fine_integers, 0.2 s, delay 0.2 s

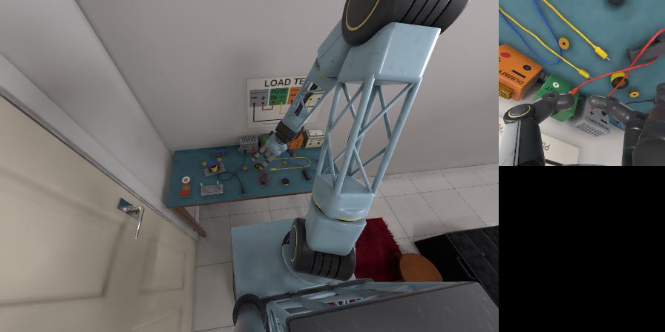R 593 -28 913, 34 5 -94, -52 84 -14, 22, tips 0 -24 158, 30 125 156, 0 21 160, -30 125 157. Camera 12 194 1666, 55 -8 -83, -15 -99 0
59342,-2779,91311,-7949,26797,-699,2204,0,-2387,15764,3034,12495,15638,0,2147,16033,-3034,12470,15695

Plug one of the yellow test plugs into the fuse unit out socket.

56879,-2771,90672,-13468,25921,-949,2209,0,-2378,15769,3034,12511,15623,0,2141,16041,-3034,12467,15698
